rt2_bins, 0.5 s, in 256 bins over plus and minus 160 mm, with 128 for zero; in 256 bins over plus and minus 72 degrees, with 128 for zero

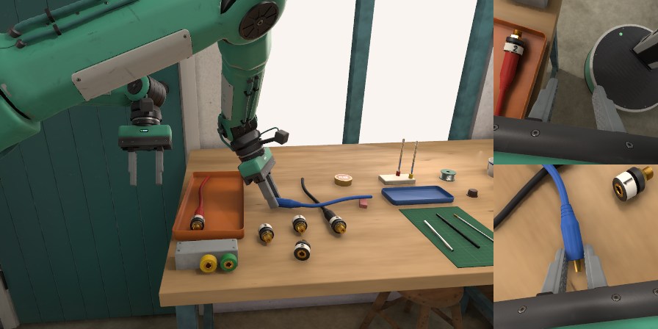R 632 -415 824, 9 -43 -90, -98 -20 -1, 21. L 447 -186 900, -44 -31 -84, -60 80 2, 44. Camera -45 -733 1208, 80 47 -36, 50 -87 -1

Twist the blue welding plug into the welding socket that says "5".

0 124 129 188 128 128 114 254 144 91 149 140 143 192 154
